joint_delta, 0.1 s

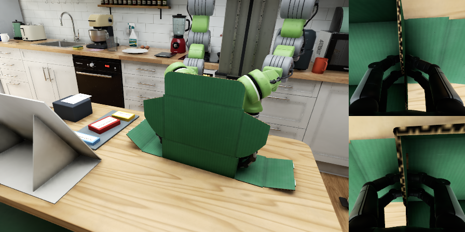R joints -11 -2 39 68 138 119 59, 537 -118 867, 14 0 -99, -1 100 0, 0, tips 18 -7 130, 18 7 130, -18 7 130, -18 -8 130. L joints -9 -2 60 40 139 121 56, 538 123 879, 0 0 -100, 4 100 0, 0, tips 19 1 143, 18 -13 145, -18 -8 144, -18 6 143. Torso joints 767. Base. Camera 1143 163 1309, -82 -37 -44, -43 90 3

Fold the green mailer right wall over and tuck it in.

R502501500499499501500501t500508495i500487492m500486491r500514491 L499502496499501496503500t500488493i500514495m500512495r500487493 B500500500
